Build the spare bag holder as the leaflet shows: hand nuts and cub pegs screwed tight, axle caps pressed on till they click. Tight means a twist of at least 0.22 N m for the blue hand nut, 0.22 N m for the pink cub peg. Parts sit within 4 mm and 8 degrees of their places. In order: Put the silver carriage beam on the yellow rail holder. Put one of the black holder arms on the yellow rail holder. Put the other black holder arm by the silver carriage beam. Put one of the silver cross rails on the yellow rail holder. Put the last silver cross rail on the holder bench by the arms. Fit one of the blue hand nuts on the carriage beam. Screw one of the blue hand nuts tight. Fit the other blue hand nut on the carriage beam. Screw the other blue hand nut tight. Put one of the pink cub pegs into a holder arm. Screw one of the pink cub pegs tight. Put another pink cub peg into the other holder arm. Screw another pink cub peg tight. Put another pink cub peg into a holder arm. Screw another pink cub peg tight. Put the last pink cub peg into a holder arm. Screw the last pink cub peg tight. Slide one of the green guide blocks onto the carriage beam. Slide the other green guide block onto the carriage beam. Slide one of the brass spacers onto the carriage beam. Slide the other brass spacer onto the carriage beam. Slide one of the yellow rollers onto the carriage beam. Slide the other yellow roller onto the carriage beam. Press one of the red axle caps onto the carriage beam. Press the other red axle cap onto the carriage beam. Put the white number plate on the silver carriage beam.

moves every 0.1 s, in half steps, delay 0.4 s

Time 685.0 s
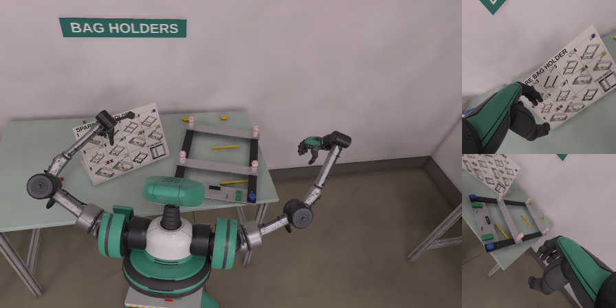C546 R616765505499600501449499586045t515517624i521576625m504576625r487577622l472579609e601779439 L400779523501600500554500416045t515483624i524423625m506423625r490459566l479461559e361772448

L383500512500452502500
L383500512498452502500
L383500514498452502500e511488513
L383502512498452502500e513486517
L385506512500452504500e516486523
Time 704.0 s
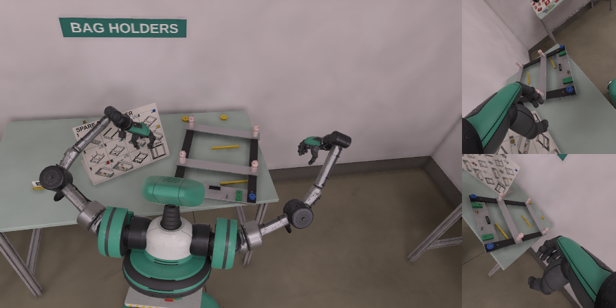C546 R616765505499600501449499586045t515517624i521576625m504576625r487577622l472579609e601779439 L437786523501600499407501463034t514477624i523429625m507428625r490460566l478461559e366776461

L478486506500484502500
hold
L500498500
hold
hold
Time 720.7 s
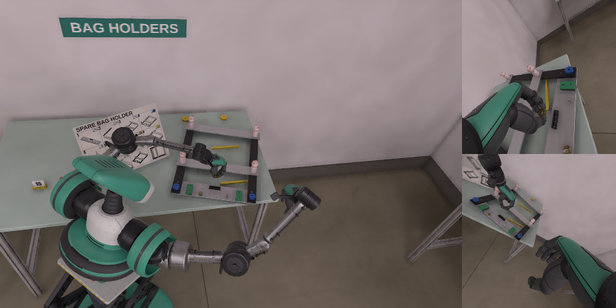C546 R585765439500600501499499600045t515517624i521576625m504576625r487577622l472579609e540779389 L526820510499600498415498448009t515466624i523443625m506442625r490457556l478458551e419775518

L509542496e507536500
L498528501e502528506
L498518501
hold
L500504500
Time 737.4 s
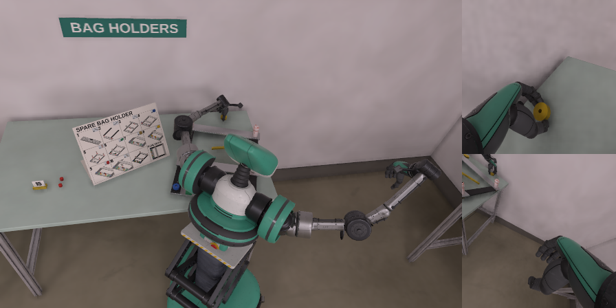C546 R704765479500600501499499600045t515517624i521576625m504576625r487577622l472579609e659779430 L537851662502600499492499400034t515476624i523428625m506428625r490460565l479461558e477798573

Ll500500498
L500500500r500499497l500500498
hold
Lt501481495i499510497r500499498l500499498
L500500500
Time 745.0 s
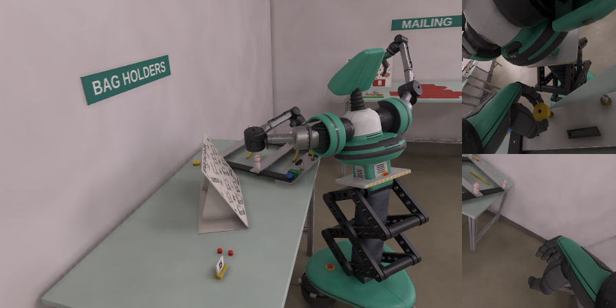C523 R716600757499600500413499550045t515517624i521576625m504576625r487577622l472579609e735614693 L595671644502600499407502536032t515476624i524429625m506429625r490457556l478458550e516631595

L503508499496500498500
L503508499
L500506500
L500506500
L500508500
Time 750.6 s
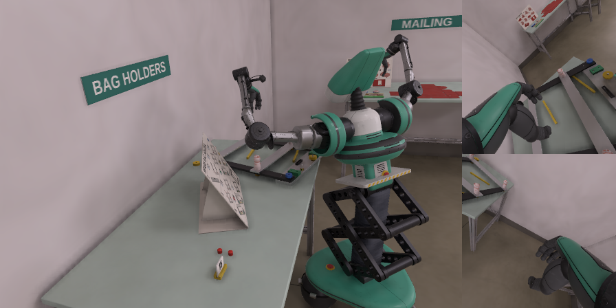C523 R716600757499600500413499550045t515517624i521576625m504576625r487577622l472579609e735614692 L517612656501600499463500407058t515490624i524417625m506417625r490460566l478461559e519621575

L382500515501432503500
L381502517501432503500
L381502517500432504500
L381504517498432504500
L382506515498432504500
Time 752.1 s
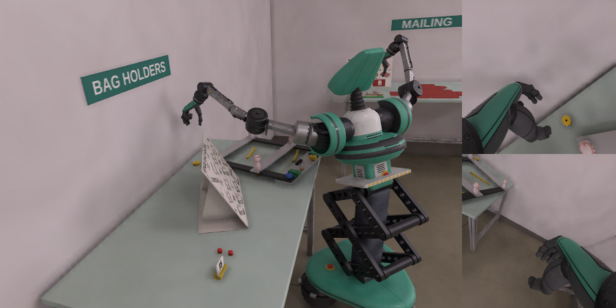C523 R716600757499600500413499550045t515517624i521576625m504576625r487577622l472579609e735614692 L441631669502600501591499459058t515490624i524417625m506417625r490460566l478461559e520613604

L501604498
L501588498
L500564500
L500546500
L500528500
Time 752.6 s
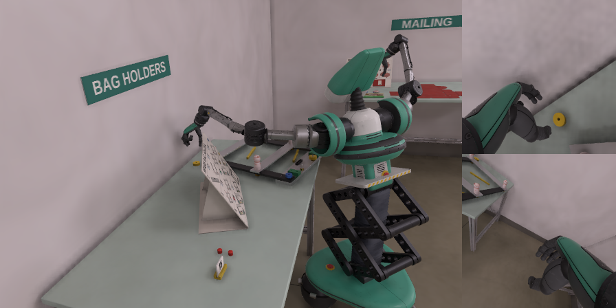C523 R716600757499600500413499550045t515517624i521576625m504576625r487577622l472579609e735614692 L438661669502600501593499463058t515490624i524417625m506417625r490460566l478461559e517624596

L500516500
L500506500
L501504498
hold
hold
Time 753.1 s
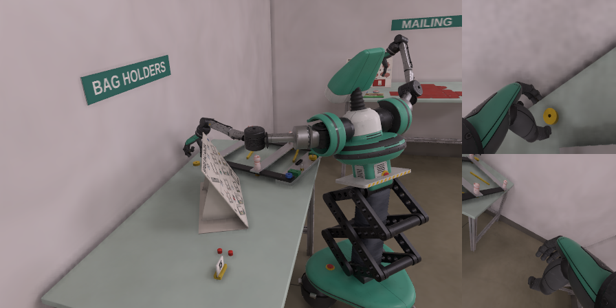C523 R716600757499600500413499550045t515517624i521576625m504576625r487577622l472579609e735614692 L438675669502600501593499463058t515490624i524417625m506417625r490460566l478461559e516630594

hold
L500514500499498502500
L498530499
L498542499
L498540499
L500532500
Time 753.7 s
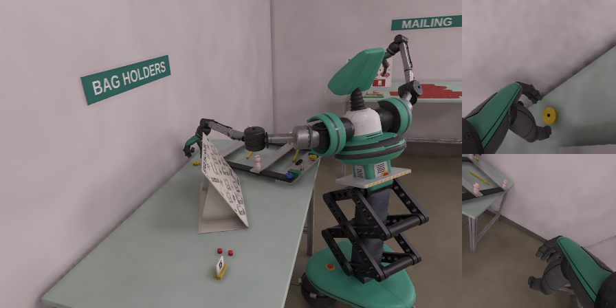C523 R716600757499600500413499550045t515517624i521576625m504576625r487577622l472579609e735614692 L438677669502600501593499464058t515490624i524417625m506417625r490460566l478461559e516630594

L501520498
L501510498
L501506498
L500502500
hold
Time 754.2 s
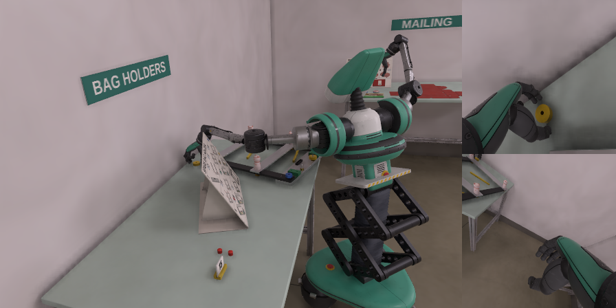C523 R716600757499600500414499550045t515517624i521576625m504576625r487577622l472579609e735614692 L438685669501600501593499464058t515490624i524417625m506417625r490460566l478461559e516633594

hold
Lt500494500i500506500m500505500
Lt500489500i500512500m500511500
Lt500488500i500512500m500512500
Lt500490500i500510500m500510500
Lt500494499i499502500m500503499r500500499
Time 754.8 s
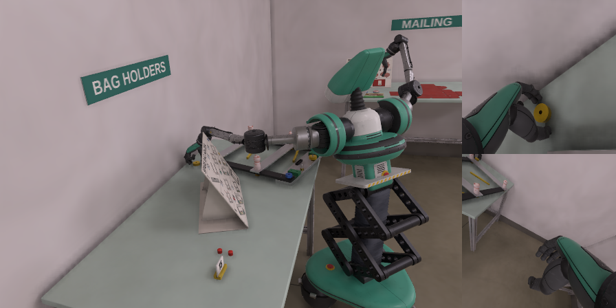C523 R716600757499600500413499550045t515517624i521576625m504576625r487577622l472579609e735614692 L438686669501600501593499464056t515489624i524418625m506418625r490460566l478461559e516633594

Lt501487497i499505499m500505498r500500497l501500497
Lt501483495i499507498m500506497
Lt501485496i499508498r500500497
Lt501483496i499511498m500510498r500500497l501499497
hold
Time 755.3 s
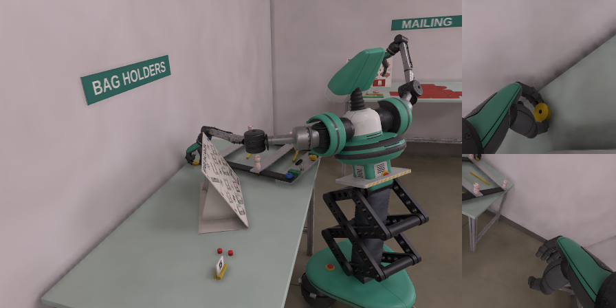C523 R716600757499600500413499550045t515517624i521576625m504576625r487577622l472579609e735614692 L438686669501600501593499464034t515478624i524429625m506429625r490460565l478461559e516633594

Lt502482496r500500497l500500498
Lt502481495m499509497r500499497l500500498
Ll500500498
L500496500r500499498l500499498
L500490500
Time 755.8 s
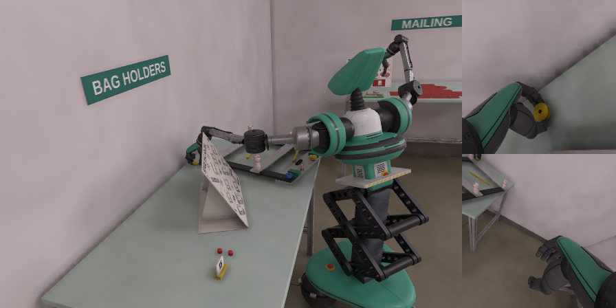C523 R716600757499600500413499550045t515517624i521576625m504576625r487577622l472579609e735614692 L438686669501600501593499464031t515477624i524430625m507430625r490460561l479460555e516633594

L499482502t502482496i499509498m500508497r500499498l500499499
L500472500e500486500
L500458500e500480500
L500440500r499499499l500499499
L503422499
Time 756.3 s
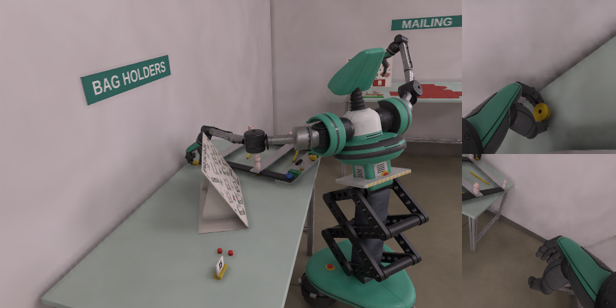C523 R716600757499600500413499550045t515517624i521576625m504576625r487577622l472579609e735614692 L438685669501600501593499464031t515476624i524430625m506430625r490459557l478459552e516633594

L508402502
L517392506t502483496r500499500
L530392512i498508498m500507498
L547402518t502484496
L566414524
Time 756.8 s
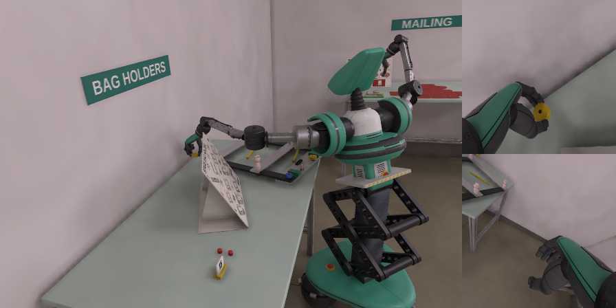C523 R716600757499600500413499550045t515517624i521576625m504576625r487577622l472579609e735614692 L438671669501600501593499464031t515476624i524430625m506430625r490457556l478458551e516629594

L581434529t501483496i499509498e501476489
L592452534e502484490
L599470538e502490492
L605484540
L607494539
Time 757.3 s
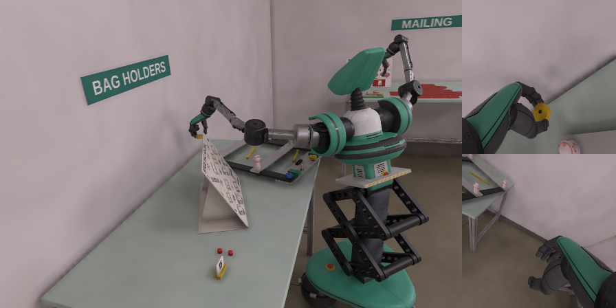C523 R716600757499600500413499550045t515517624i521576625m504576625r487577622l472579609e735614692 L450646673500600501593500464031t516477624i523430625m506430625r490457556l478458551e517623594

L607500539
L607502539
L607504539
L609502540e503490530
L609502540e505486536
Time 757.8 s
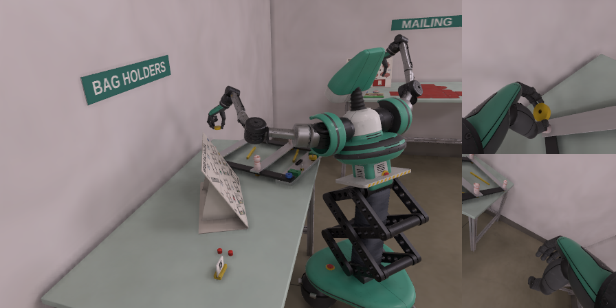C523 R716600757499600500413499550045t515517624i521576625m504576625r487577622l472579609e735614692 L475640682500600501593500464031t515476624i524430625m506430625r490457556l478458551e517620592

L607500539e507488541
L606502539498502499500e509488546
L607500541e513486552
L607498539e517486559
L607498539e520486560
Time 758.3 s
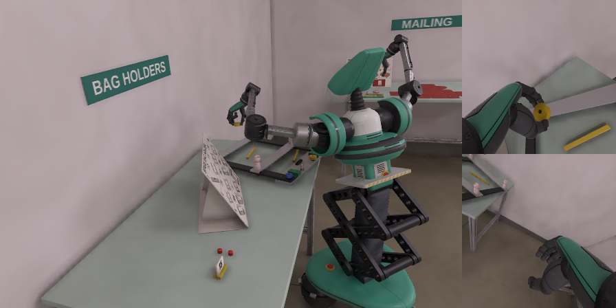C523 R716600757499600500414499550045t515517624i521576625m504576625r487577622l472579609e735614692 L503641691500600500593500464031t515476624i524430625m506430625r490457556l478458551e518618598

L606500539e524486562
L606500539e529476560
Re499500502 L606500539e539456558
L606496539e550438554
L606498539501502498500e555440552
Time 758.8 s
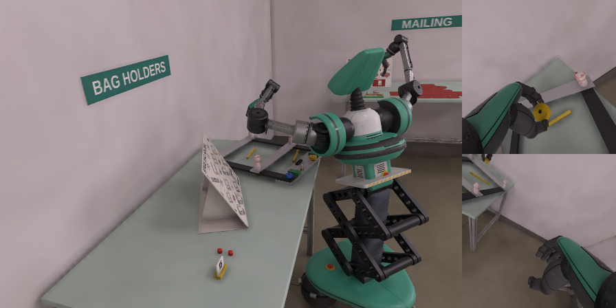C523 R716600757499600500413499550045t515517624i521576625m504576625r487577622l472579609e735613692 L533641701500600499593499463031t515476624i524430625m506430625r490457556l478458551e523614616

L606498539e561446553
L606496539e565458555
L606496539e573462556
L606500539e577472556
L592498534e570482548
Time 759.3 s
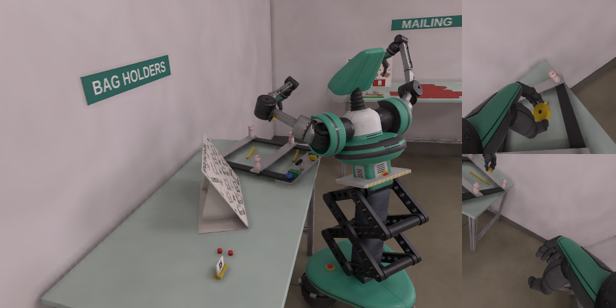C523 R716600757499600500414499550045t515517624i521576625m504576625r487577622l472579609e735614693 L557641710501600499593499463031t515476624i524430625m506430625r490457556l478458551e532604627

L568500525
L538498513
hold
L503498499
hold
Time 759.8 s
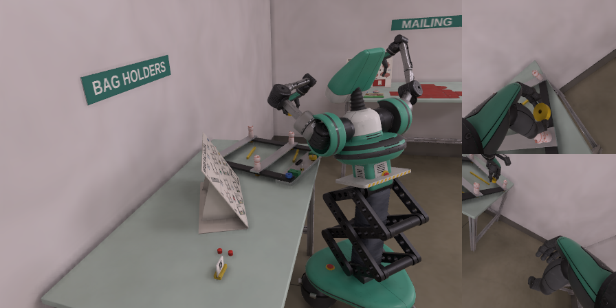C523 R716600757499600500414499550045t515517624i521576625m504576625r487577622l472579609e735614693 L584641719501600498593498463031t515476624i524430625m506430625r490457556l478458551e553595643

hold
B498501502
B492505507
B484510514
B475516522
B467520530
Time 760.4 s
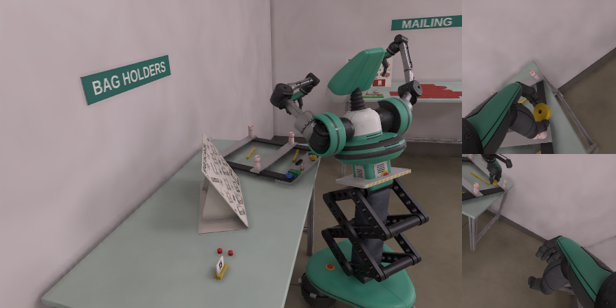C523 R716600757499600500413499550045t515517624i521576625m504576625r487577622l472579609e735614693 L586641720501600498593498463031t515476624i524430625m506430625r490457556l478458551e554595644

B459525536
B452528542
B446532547
L500496496502500501500 B442534551
B439535553
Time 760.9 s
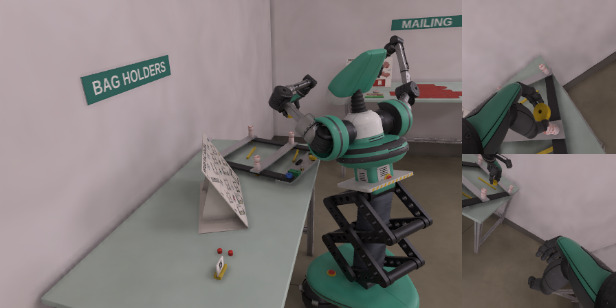C523 R702600748499600500410499544045t515517624i521576625m504576625r487577622l472579609e725614683 L576642701502600498595498470031t515476624i524430625m506430625r490457556l478458551e549595620

B437536555
B436536556
B438536554
B440534552
B445533548
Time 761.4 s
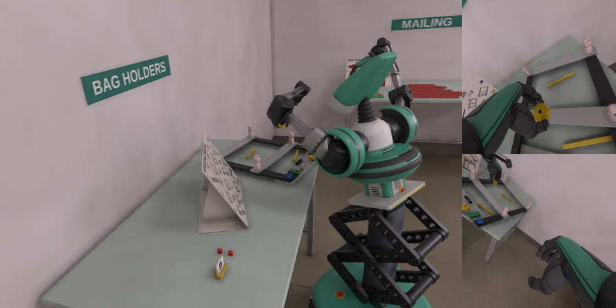C523 R676600725499600500404499529045t515517624i521576625m504576625r487577622l472579609e710614666 L558641659502600499599498484031t515476624i524430625m506430625r490457556l478458551e544595579

B450530544
B457526539
B463521533
B472517525
B481512517
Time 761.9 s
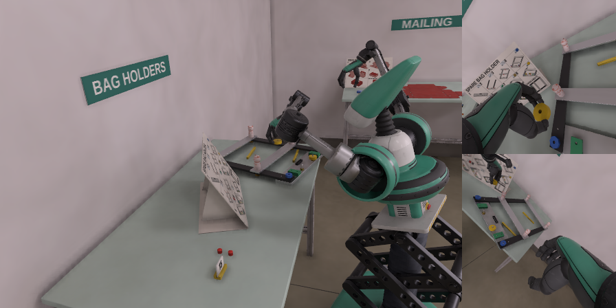C523 R648600689499600500400499509045t515517624i521576625m504576625r487577622l472579609e692614637 L546641601502600499600498505031t515476624i524430625m506430625r490457556l478458551e549595515

B490507509
hold
hold
hold
hold
